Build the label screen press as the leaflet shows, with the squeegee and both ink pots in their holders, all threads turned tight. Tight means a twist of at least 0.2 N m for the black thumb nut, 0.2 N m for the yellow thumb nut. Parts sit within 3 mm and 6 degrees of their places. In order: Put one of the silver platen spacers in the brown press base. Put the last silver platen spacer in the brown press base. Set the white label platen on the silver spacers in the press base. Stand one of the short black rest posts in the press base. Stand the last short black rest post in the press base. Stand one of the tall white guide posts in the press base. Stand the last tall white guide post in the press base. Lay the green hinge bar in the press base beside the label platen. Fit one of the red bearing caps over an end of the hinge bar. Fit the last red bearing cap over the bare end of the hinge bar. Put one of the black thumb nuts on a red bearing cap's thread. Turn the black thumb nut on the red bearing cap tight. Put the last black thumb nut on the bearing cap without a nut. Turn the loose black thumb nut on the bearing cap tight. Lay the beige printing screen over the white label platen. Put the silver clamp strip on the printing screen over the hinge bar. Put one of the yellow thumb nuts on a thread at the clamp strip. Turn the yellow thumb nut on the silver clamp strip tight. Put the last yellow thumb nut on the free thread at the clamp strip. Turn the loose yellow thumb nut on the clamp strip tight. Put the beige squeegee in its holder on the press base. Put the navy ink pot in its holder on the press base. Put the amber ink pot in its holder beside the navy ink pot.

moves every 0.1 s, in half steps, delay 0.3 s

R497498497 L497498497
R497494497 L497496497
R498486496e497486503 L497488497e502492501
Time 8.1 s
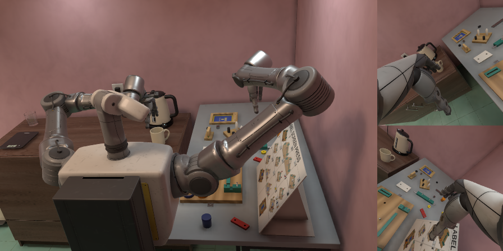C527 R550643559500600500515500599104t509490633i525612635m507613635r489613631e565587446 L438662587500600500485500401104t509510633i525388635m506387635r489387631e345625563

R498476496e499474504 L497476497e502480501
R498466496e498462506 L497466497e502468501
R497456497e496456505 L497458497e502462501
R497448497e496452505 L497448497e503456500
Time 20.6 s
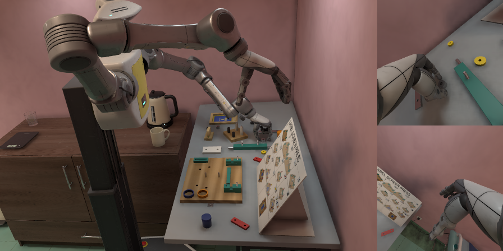C527 R536593456500600500600500496104t509490633i525612635m507613635r489613631e426537429 L574727631500600500401500517017t515473634i516425635m507453580r489457571e489637687

Lt501494500i500505500
hold
Lt501496500i500505500
Lt501496500i500505500
Li500505500
Lt500499499i500502499
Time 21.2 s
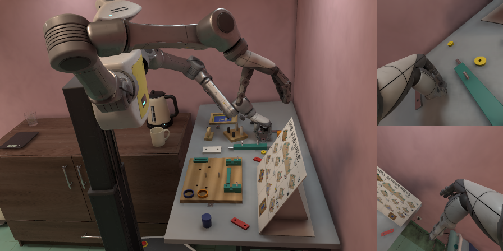C527 R536593456500600500600500496104t509490633i525612635m507613635r489613631e426537429 L574727631500600500401500517010t516468634i517430635m507453580r489457571e489637687

Lt500494498i501507498m500500498r500500499
Lt501488496i502512496m500500496r500500497
Lt501486496i502513496
L497494500t501486496i502513496m500500497r500500497
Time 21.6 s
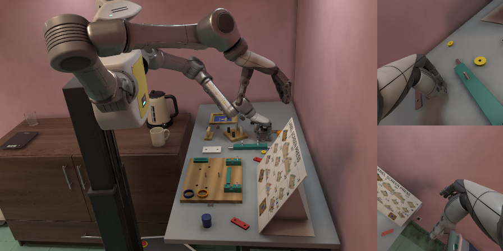C527 R536593456500600500600500496104t509490633i525612635m507613635r489613631e426537429 L574727631500600500401500517008t516467634i517432636m507453580r489457571e489637687

L497486500t501486496m500500497r500500497
L497470500t501487496m500500497r500500497
L494448498498502499500t501487496m500500497r500500497
L488432490500506500500t501487496m500500497r500499497
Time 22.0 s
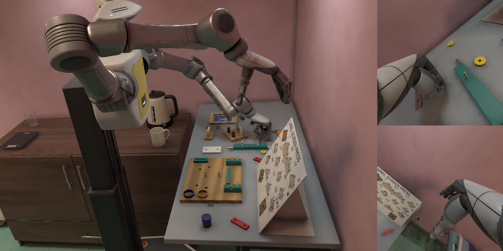C527 R537593456500600500600500496104t509490633i525612635m507613635r489613631e426537429 L574727631500600500401500517006t516465634i517434635m507453576r489456568e488637687

L471430472500516500500t501487497m500500497r500499497
L453440450500526500500t501487497m500500497r500499497
L437466431500534500500t501487496m500500497r500499498e508470506
L429486420499540502500t501487496m500499497e513482497
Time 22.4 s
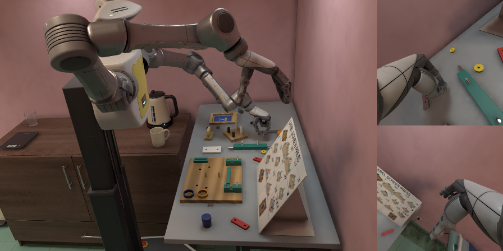C527 R536593456500600500600500496104t509490633i525612635m507613635r489613631e426537429 L572715629501600500402501521006t516465634i517434635m507453572r489456564e488630691

L424496413500544503500t501487496r500498499
L422498409500544503500t501487496
L422500412499544502500t501487496
L422500412499544502500t501487496
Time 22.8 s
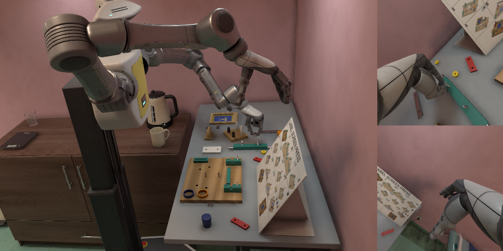C527 R536593456500600500600500496104t509490633i525612635m507613635r489613631e426537429 L558709614501600500411501546006t516465634i517433635m507452568r489455561e489624693

L422498412500544500500t501487496
L422498412500544500500t501487496e537500463
L422500412499544502500t501487496e542498457
L422498412499544502500t501487496e546498450
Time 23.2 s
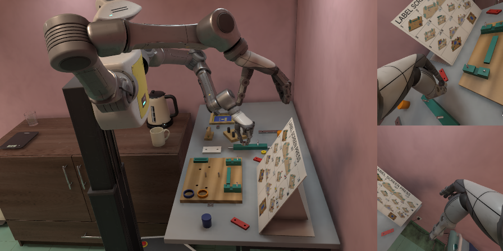C527 R536593456500600500600500496104t509490633i525612635m507613635r489613631e426537429 L542709594501600500431500572006t516465634i517433635m507452568r489453560e493625690

L422498415499544502500t501487496
L422500415499544502500t501487496
L422500415499544502500t501487496
L431506424500538500500t501487496
